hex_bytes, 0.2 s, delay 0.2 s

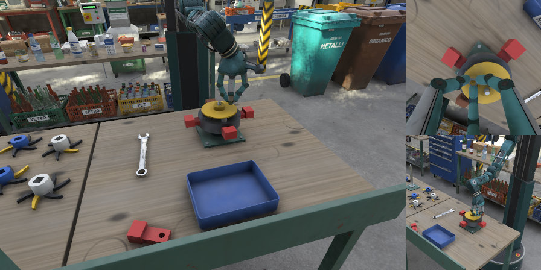R 87 340 711, 0 100 0, -93 0 -37, 13, tips 0 -16 151, 13 7 151, -12 7 151. Base. Camera 478, -2 57 82, 100 3 0

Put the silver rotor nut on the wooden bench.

800800800800800800FFF800800800800800800800800800800800800
